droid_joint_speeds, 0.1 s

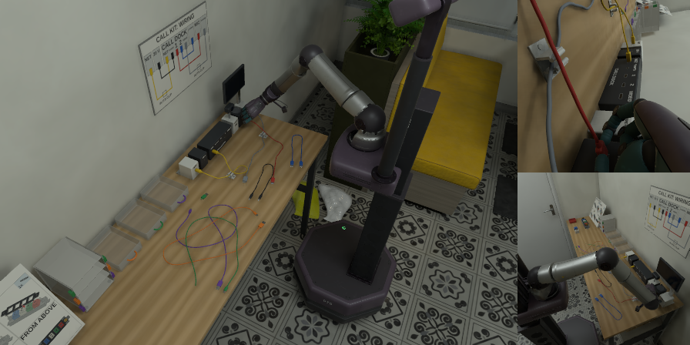R joints 23 71 -6 70 -99 -58 -7, 683 -125 862, 66 3 -75, 1 100 4, 4, tips 17 33 106, 21 59 108, 6 45 62, -10 43 56, -22 42 51. Torso joints 764. Base. Camera -123 1251 2112, 33 -62 -72, -88 -47 0

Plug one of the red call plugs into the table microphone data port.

[0.00, 0.00, 0.00, 0.00, 0.00, 0.00, 0.00, 1.00, 0.010, 0.020, -0.011, 0.013, -0.014, -0.001, 0.000, 0.000, 0.000, 0.000, 0.000, 0.000, 0.000, 0.000, 0.000, 0.000, 0.000, 0.000, 0.00]
